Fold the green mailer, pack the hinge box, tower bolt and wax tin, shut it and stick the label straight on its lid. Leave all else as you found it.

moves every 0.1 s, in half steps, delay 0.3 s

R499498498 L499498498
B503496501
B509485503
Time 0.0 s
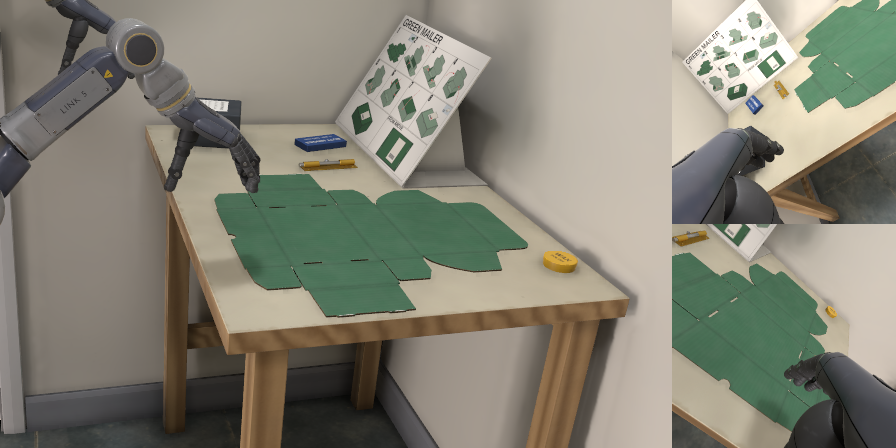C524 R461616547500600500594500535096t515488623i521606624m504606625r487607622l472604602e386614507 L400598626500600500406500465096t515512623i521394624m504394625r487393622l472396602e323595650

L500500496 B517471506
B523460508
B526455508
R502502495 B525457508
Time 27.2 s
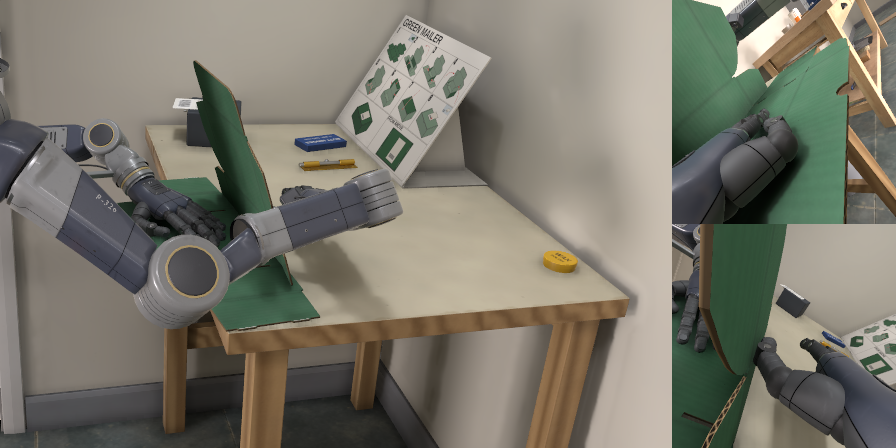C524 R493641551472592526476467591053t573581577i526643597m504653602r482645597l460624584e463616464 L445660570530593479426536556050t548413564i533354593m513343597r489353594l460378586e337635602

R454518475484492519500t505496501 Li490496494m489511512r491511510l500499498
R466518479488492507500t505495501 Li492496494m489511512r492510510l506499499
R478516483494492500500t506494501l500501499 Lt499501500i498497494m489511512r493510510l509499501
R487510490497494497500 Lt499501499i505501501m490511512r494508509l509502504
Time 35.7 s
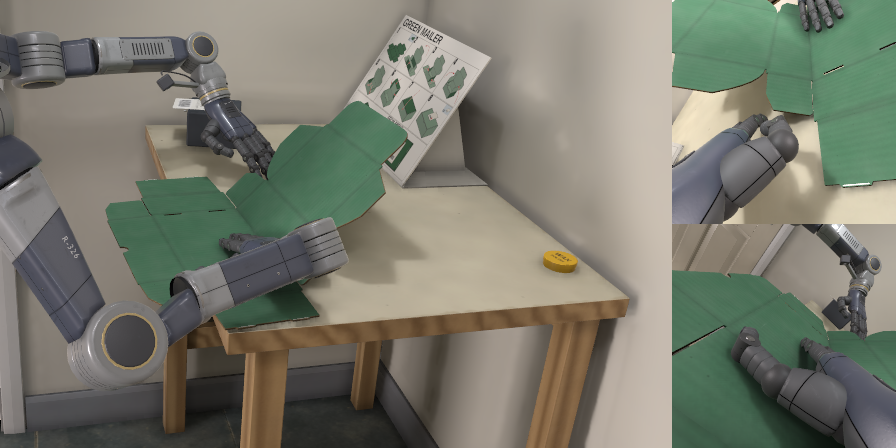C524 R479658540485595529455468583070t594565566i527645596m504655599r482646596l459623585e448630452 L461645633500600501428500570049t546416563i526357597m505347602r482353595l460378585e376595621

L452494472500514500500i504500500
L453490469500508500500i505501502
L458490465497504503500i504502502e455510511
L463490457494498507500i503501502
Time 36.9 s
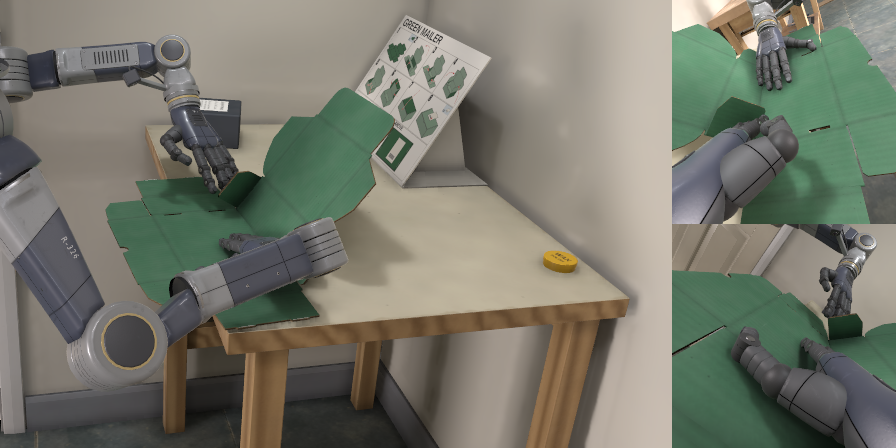C524 R479658540486595529455468583070t594565566i527645596m504655599r482646596l460623585e448630452 L443642604485598484427500569049t546416563i527355595m504348603r482353595l460378585e360604624

Li499502503m498498497r499496495
L501500497m498499498
Lr498497494
Li500500499r499500499
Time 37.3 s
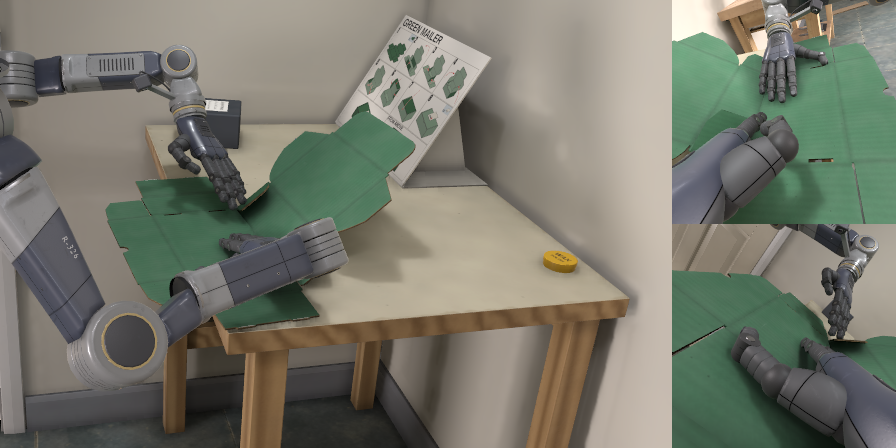C524 R479658540485595529455468583070t594565566i527645596m504655599r482646596l459622586e448630452 L446643597480595477423500564049t546416563i527355595m506347603r482351593l460378585e363605623

Li500499498r499505506
Li500498497r500508511
Li501496495r500507509
Lr501506508
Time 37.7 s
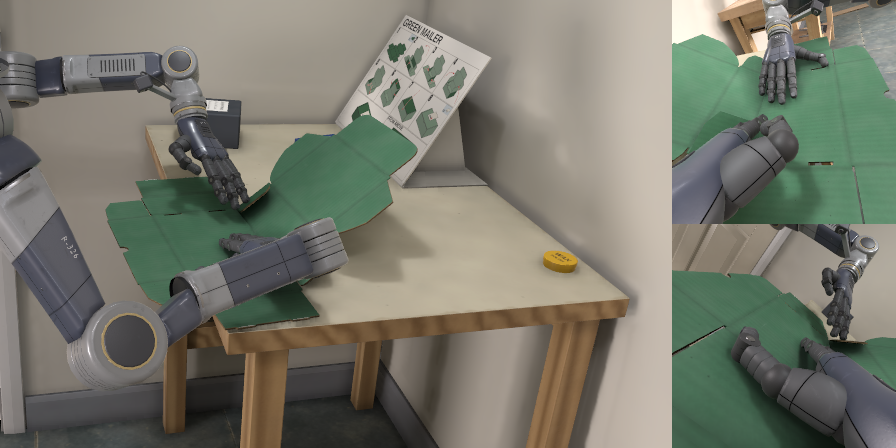C524 R479658540485595529455468583070t594565566i527645596m504655599r482646596l459622586e448630452 L446643597480595477424500564049t546416563i527357597m505347602r481349589l460378585e363605623

Lr501507508
Li500500499r501505506
Li500501501r500502502
Li500502502r499496495
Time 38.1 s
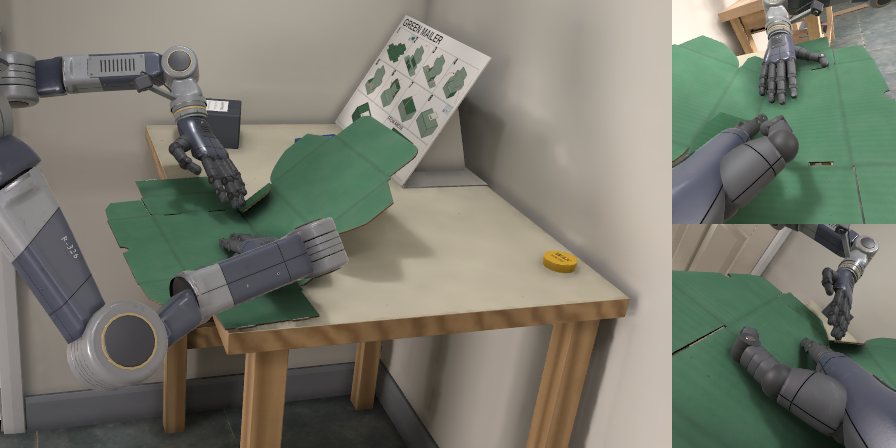C524 R479658540485595529455468583070t594565566i527645596m504655599r482646596l459622586e448630452 L446643597480595477424500564050t546416563i527353593m505347602r483358601l460378585e363605623

L497500499i500502503
L489494494503498497500r498496495
L475486486505496491500r498495493
L455476475507496484500r498494492
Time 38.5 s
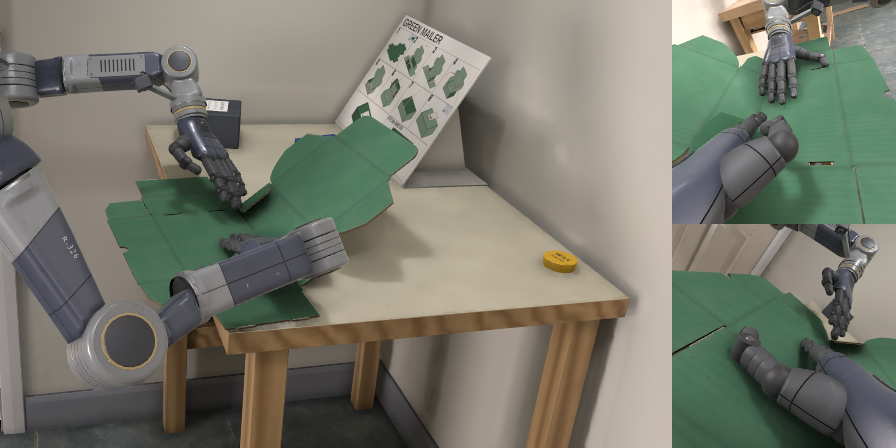C524 R479658540485595529455468583070t594565566i527645596m504655599r482646596l459622586e448630452 L446643597480595477424500564049t546416563i527355595m505347602r483358600l460378585e362605623

L441472465509494479500e413522503
L429478457511492478500r501499499e403526494
L420488450512492480500r501503504e402534481
L414500442510494483500r501504505e400542467
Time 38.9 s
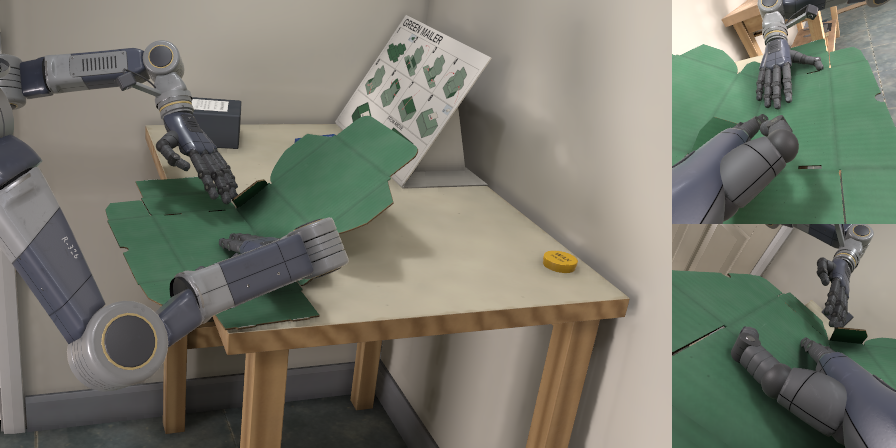C524 R479658540485595529455468583070t594565566i527645596m504655599r482646596l459622586e448630452 L439639593490598481422504562049t546416563i527356597m505347602r481352593l460378585e348609624

L410510437509494486500r501503504e398546450
L410518437506492489500e397544436
L413526438504494490500e395540421
L414534442501496493500e392528407
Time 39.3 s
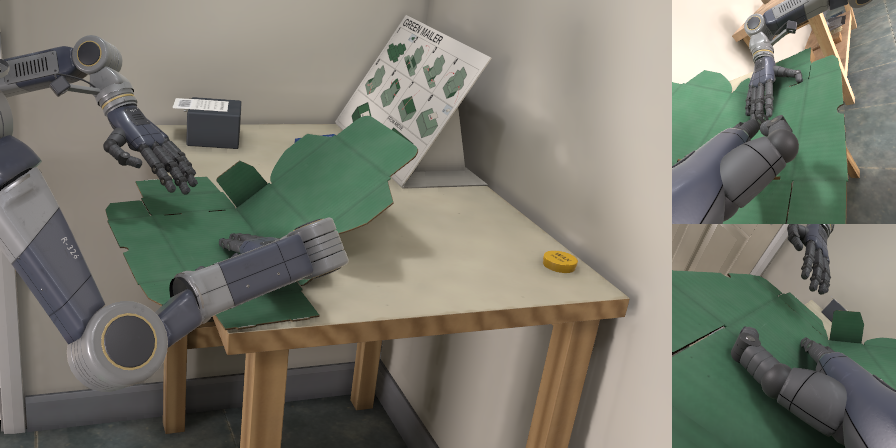C524 R479658540485595529455468583070t594565566i527645596m504655599r482646596l459622586e448630452 L421637582506599489419511558049t546416563i527356597m505347602r482354596l460378585e325618616

L419540444499496496500e389494417
L436552452497496499500e400448454
L456568466497498499500e425426491
L482580481498498501500e467436526
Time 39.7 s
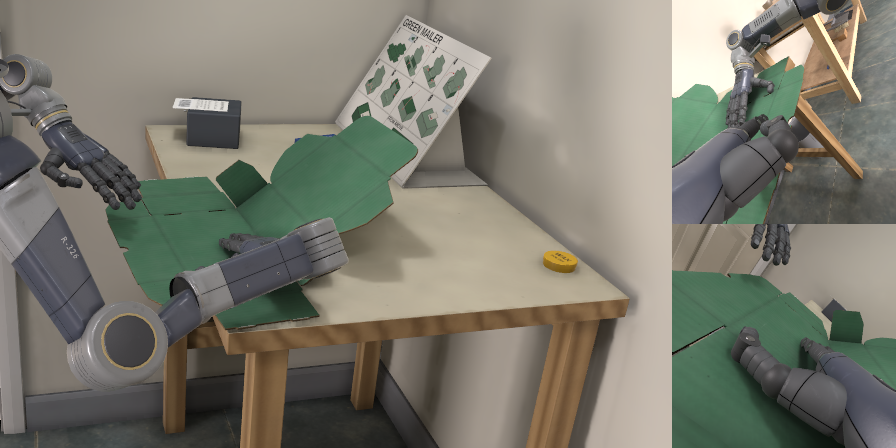C524 R479658540485595529455468583070t594565566i527645596m504656599r482646596l459622586e449630452 L400645567514599492417516554049t546416563i527356597m505347602r482355597l460378585e301623598

L504580494499496503500e509464544
L526554500498494501500e531496539
L538522502500492500500e537516528
L533486502501492502500e534512525
